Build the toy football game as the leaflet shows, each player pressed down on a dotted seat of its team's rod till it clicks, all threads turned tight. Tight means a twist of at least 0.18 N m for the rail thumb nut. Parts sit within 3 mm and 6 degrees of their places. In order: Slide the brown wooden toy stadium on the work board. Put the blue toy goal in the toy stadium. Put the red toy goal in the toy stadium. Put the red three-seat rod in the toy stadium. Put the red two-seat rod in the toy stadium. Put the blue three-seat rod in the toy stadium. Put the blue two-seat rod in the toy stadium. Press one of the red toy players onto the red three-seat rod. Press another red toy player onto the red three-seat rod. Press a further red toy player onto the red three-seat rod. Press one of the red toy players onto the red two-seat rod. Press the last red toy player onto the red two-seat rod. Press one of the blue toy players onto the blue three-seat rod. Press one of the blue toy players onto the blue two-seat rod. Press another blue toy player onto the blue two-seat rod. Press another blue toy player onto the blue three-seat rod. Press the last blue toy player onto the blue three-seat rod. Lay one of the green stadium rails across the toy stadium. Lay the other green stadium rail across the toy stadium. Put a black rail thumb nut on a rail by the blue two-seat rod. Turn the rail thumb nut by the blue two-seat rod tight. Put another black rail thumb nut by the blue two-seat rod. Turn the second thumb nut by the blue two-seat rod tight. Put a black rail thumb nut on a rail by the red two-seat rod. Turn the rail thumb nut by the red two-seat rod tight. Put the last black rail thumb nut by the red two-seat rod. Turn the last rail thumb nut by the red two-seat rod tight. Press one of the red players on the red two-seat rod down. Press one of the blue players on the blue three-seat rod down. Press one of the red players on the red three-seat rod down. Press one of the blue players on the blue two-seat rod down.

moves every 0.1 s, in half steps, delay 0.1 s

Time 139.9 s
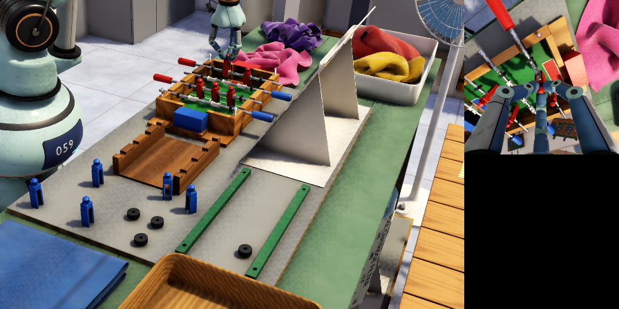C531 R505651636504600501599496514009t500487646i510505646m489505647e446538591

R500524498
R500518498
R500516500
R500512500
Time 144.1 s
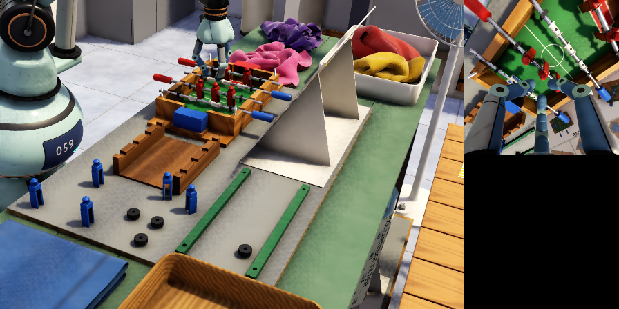C531 R495648595504600500599496484025t500480646i517510647m482510647e435526571

R473500370498534504500
R473500370498534502500
R473500372498536502500
R473500372498536502500
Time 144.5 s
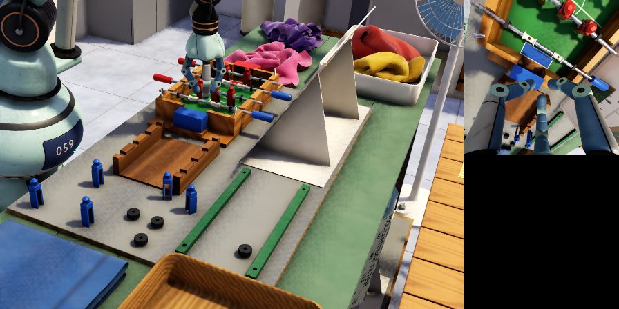C531 R489648567503600500591498459025t500480646i517510647m482510647e429522561

R473500372500534504500
R473502372500534504500
R475500372498532502500
R475500372498530502500
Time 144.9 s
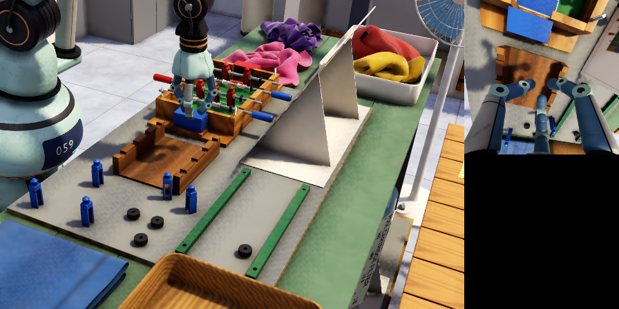C531 R483648539501600501578500437025t500480646i517510647m482510647e425521553

R475502372498530502500
R475506372498528502500
R475514376498522502500
R478520384498518502500
